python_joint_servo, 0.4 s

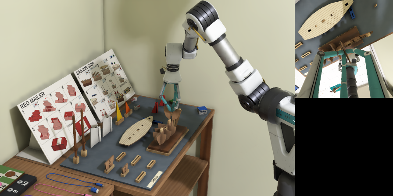R joints 155 18 89 125 43 46 -97, 139 -635 166, 0 0 -100, -89 45 -1, 1, tips 0 -3 198, 9 6 199, -5 3 197. Torso joints 307. Base. Camera 1321 961 1118, -50 -76 -41, -84 54 1
arm.servo_j([2.705, 0.310, 1.553, 2.182, 0.756, 0.806, -1.693])
arm.gripper.move(0.001)
arm.move_thumb(0.000, -0.003, 0.198)
arm.move_index(0.009, 0.006, 0.199)
arm.move_middle(-0.005, 0.003, 0.197)
torso.move(0.307)
base.move(0.000, 0.000, 0.000)

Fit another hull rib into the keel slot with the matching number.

arm.servo_j([2.673, 0.283, 1.598, 2.200, 0.740, 0.739, -1.721])
arm.gripper.move(0.005)
arm.move_thumb(0.000, 0.010, 0.193)
arm.move_index(-0.008, -0.006, 0.191)
arm.move_middle(0.007, -0.004, 0.191)
